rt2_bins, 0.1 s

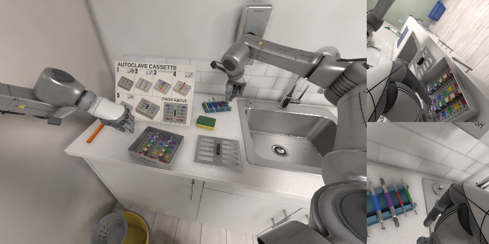R 630 -428 125, -5 11 -99, 44 -89 -12, 10, tips 15 32 134, 17 68 136, 7 47 80, -11 43 71. L 557 64 128, 27 -20 -94, 48 87 -4, 7, tips 16 -34 134, 17 -68 135, 7 -46 76, -11 -43 71. Base. Head -18 41. Camera 136 -27 490, 72 -23 -65, -30 -95 0

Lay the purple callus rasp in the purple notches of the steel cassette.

0 142 127 121 130 129 105 241 127 124 129 127 133 130 128 128 130 129 128 129 137 149 134 132 137 135 239 128 128 128 128 128 128 128 128 129 128 128 128 128 128 128 128 128
